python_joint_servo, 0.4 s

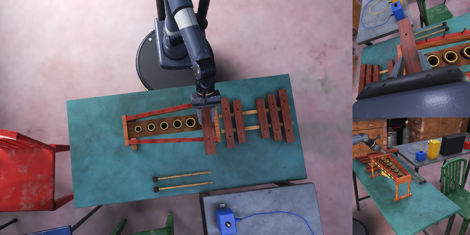R joints -12 0 90 -14 43 19, 524 66 268, 75 0 -66, 0 -100 0, 39. Torso joints 286. Base. Camera 614 -73 1306, -11 2 -99, 12 99 0
arm.servo_j([-0.216, -0.009, 1.579, -0.241, 0.743, 0.326])
arm.gripper.move(0.039)
torso.move(0.286)
base.move(0.000, 0.000, 0.000)

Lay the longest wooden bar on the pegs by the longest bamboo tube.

arm.servo_j([-0.213, -0.005, 1.606, -0.249, 0.714, 0.334])
arm.gripper.move(0.030)
